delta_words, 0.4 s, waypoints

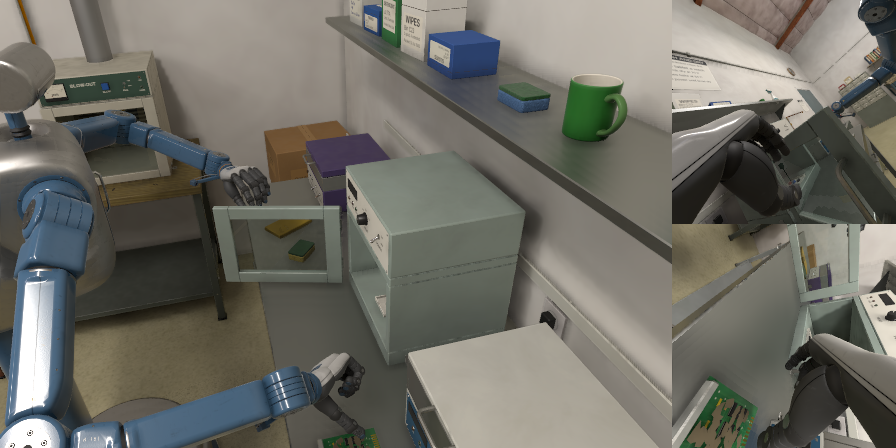R 8 983 790, 64 77 2, -3 0 100, 83, tips 21 -4 177, 22 137 178, 9 62 105, -14 57 94, -31 56 84. L -315 803 1443, 47 64 -60, -40 76 50, 56, tips 22 -28 177, 30 -105 178, 6 -106 178, -18 -106 173, -39 -108 155. Camera 1051, -2 52 85, 100 4 0

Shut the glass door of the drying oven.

R right 0 open 1i500501500m500500500r500500500l501500500 L left 5 near 32 tipaway 0 close 1t500500500m500500500r500500500l501500500
